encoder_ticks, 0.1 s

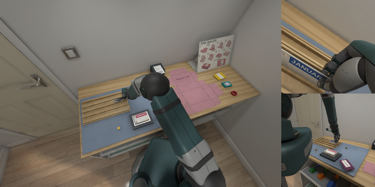R joints -58 57 97 -12 19, 368 539 70, -14 15 -98, 73 68 0, 2, tips 15 38 124, 21 56 125, 4 54 126. Torso joints 756. Base. Head 26 57. Camera 3 204 875, 48 24 -84, 44 -90 0
1389,2699,3146,1911,2264,2,15,38,124,21,56,125,4,54,126,756,0,0,2048,2345,2700

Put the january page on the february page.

1389,2696,3147,1912,2264,0,15,42,124,21,51,125,5,54,126,757,0,0,2048,2344,2700
